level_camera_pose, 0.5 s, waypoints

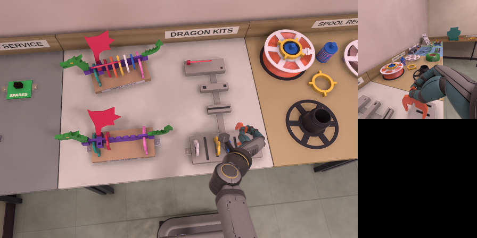R 215 754 255, -7 65 76, 100 -1 10, 2, tips 13 32 104, 17 46 106, 3 46 106. Base. Camera 981, 3 93 35, 100 -3 0
R554689314493565576600499510002t500500500i500500500m500500500 B500500500

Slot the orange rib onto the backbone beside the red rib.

R501689307494566575600499510000t501518493i500488495m500494497
